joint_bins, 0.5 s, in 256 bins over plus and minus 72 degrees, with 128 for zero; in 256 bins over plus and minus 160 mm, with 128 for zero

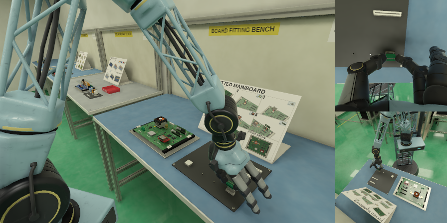R joints 27 19 -30 132 37 20 36, 389 -415 54, 18 -17 -97, -55 -84 4, 20, tips 0 -24 175, 30 104 173, 0 20 177, -30 100 174. Torso joints 446. Base. Camera -105 -378 527, 86 30 -41, 31 -95 -5

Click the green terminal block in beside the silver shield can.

128 128 127 128 127 128 129 10 128 128 128 128 124 130 128 128 128 128 128 128 128 128 128 128
